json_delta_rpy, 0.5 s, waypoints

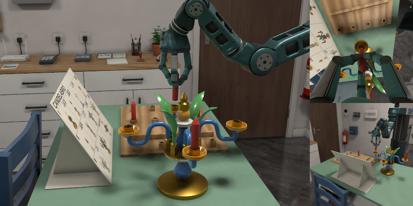R 581 273 276, -2 4 -100, -96 27 2, 12, tips 0 -11 151, 13 7 152, -15 8 152. Base. Camera 276 1297 571, 32 -89 -32, -94 -34 -1

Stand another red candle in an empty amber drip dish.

{"arm": {"position": {"x": -0.3, "y": 0.9, "z": -2.5}, "rotation": {"roll": 0.1, "pitch": 0.0, "yaw": 0.1}, "grip": 0.10, "thumb": {"thumb_x": 0.0, "thumb_y": 22.0, "thumb_z": -14.0}, "index": {"index_x": -30.0, "index_y": -16.0, "index_z": -23.0}, "middle": {"middle_x": 30.0, "middle_y": -16.0, "middle_z": -22.0}}, "base": {"forward": -0.2, "left": 0.0, "turn_left": 0.0}}
